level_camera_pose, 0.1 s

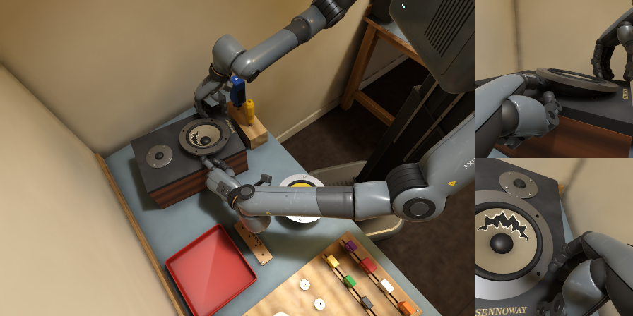R -138 757 588, 19 97 -13, -98 19 6, 42, tips 17 18 123, 26 78 125, 6 75 124, -15 76 121. L -115 808 410, -6 68 73, 89 36 -26, 0, tips 35 -78 94, 31 -119 116, 6 -40 64, -13 -38 59. Base. Camera 928, -7 87 48, 100 9 0
R466689397519597487402519506042t500500500i500500500m500500500r500500500 L471702353494568573589536474000t500500500i500500500m500500500r500500500 B500500500

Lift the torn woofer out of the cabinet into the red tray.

R466687399520597489402520504044t500501501i501503500m500501501 L471700354495566575589537473000i500501501 B500500501
